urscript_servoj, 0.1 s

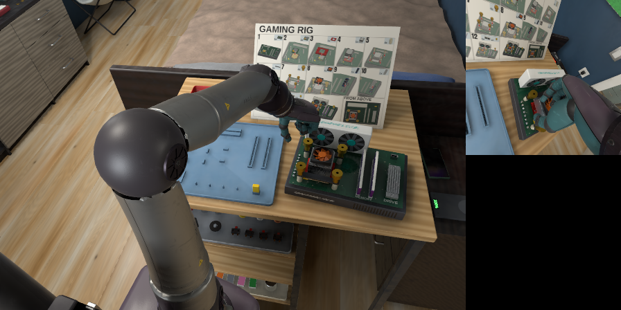R joints -17 6 -23 106 -29 42 56, 512 -89 166, 0 1 -100, 73 -69 -1, 15, tips 15 25 124, 16 68 125, 6 44 73, -10 40 66, -21 39 59. Torso joints 561. Base. Camera -109 -193 774, 62 28 -73, 33 -94 -8
servoj([-0.3043, 0.1054, -0.3995, 1.8531, -0.5123, 0.7334, 0.9808])
rq_move(215)
set_thumb([0.015, 0.025, 0.124])
set_index([0.016, 0.068, 0.125])
set_middle([0.006, 0.044, 0.073])
set_ring([-0.010, 0.040, 0.066])
set_little([-0.021, 0.039, 0.059])
set_torso([0.561])
set_base([0.000, 0.000, 0.0000])

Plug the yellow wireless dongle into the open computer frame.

servoj([-0.4653, 0.0926, -0.3634, 1.9289, -0.6908, 0.9837, 1.5466])
rq_move(237)
set_thumb([0.015, 0.028, 0.124])
set_index([0.016, 0.064, 0.125])
set_middle([0.007, 0.044, 0.074])
set_ring([-0.010, 0.040, 0.065])
set_base([0.000, 0.000, 0.0003])
